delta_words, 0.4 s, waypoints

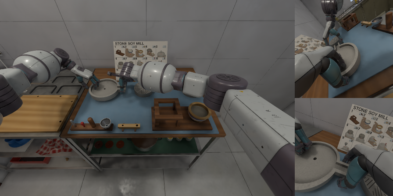R -179 578 664, -27 96 -1, 1 1 100, 64, tips 21 16 153, 30 100 155, 6 100 155. L -405 572 667, 3 100 3, -100 3 0, 38, tips 22 -29 153, 30 -87 155, 6 -86 155. Base. Head 0 46. Camera 634, 0 72 70, 100 0 0

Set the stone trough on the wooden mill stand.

R away 1 close 13t500506500i500492500m500492500 L left 2 down 2 tipleft 1 close 13t500494500i500507500m500508500 B500500500
